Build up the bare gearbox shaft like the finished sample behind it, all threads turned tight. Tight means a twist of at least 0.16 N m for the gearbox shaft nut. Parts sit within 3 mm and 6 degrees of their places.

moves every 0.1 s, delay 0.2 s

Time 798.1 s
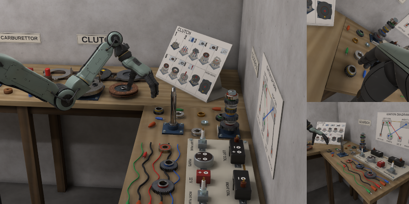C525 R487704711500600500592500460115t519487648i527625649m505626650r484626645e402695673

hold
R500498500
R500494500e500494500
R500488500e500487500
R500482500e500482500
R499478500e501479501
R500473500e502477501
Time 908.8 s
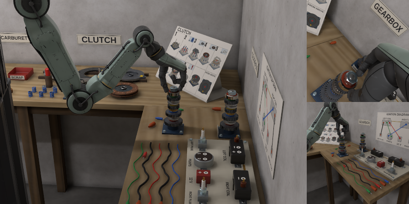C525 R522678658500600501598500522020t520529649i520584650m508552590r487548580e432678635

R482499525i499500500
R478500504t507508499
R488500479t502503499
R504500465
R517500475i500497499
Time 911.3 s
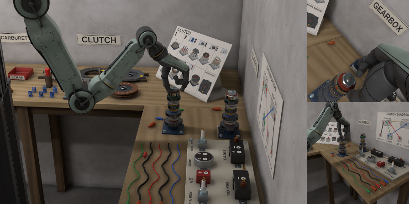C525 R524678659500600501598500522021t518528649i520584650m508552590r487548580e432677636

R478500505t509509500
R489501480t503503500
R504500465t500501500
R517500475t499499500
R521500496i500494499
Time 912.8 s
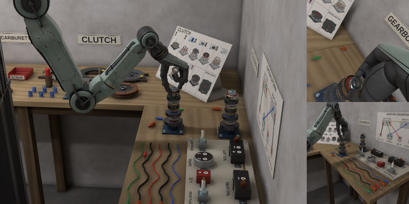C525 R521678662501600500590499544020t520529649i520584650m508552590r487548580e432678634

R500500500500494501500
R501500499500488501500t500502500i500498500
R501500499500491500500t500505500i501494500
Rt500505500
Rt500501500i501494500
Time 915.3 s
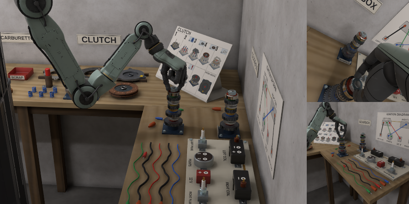C525 R521678663501600500594499466012t508534647i522575650m508554576r486552568e431677643

R499499500500500500500t522525493
hold
hold
hold
R500500500500500500500
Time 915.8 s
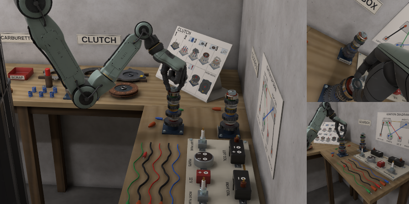C525 R521678663501600501594500466012t509534647i522575650m508554576r486552568e431677643

hold
hold
hold
Rt517524493i502482494
Rt510511498i500491497
Rt501500500i499500500
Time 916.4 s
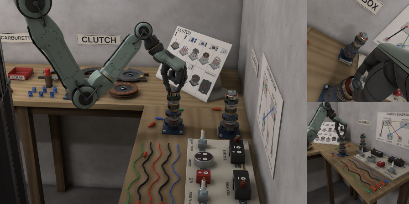C525 R521679663501600501595500468012t509534647i522575650m508554576r486552568e430677642

Rt501499500i500501500
Rt501499500
Ri500501500
Rt501499500
Rt502495500i499505500m500500501r500499501
Rt507492501i498510500m500499506r500498505
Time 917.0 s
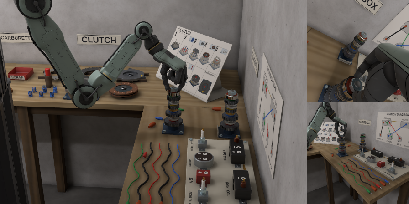C525 R521679663501600501594500467016t509531647i522578650m508554576r486552568e431677643

Rt509494501i498509500m500499507r501497508
Rt507499501i499504500m500500507r501497508
Rm500500507r500499506
Rm500499506r500500504
R500495500500502500500t501501500m500500503
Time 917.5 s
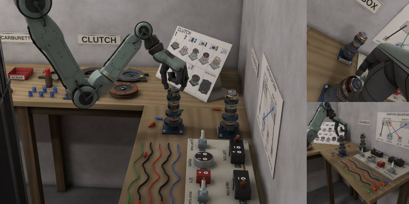C525 R521679663501600501594500467026t518525649i520587650m508553585r487548577e431677643

R500487500499502500500m500500502
R500477501498501497500
R499469501497500492500
R498470501497499491500
R497477501498499493500
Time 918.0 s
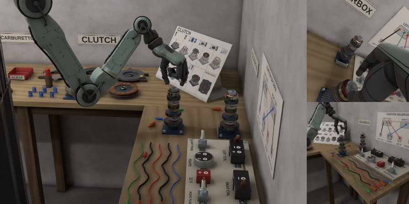C525 R522669663507600498593493465025t519526649i520587650m508552589r487549579e433676645

R499486500498500496500
R500495500499500499500
hold
hold
hold
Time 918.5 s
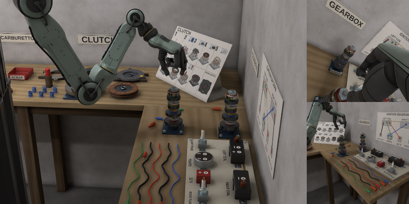C525 R521662663513599496593486466025t519526649i520587650m508552589r487549579e434675647

hold
hold
hold
hold
hold
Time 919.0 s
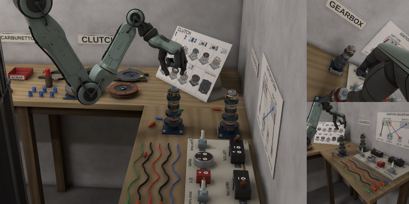C525 R521662663513599496593486466025t519526649i520587650m508552589r487549579e434675647

hold
hold
hold
hold
hold
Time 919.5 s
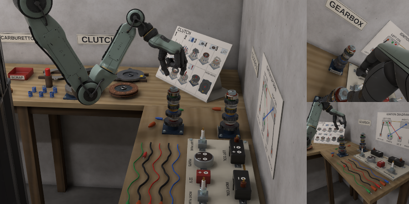C525 R521662663513599496593486466025t519526649i520587650m508552589r487549579e434675647

done
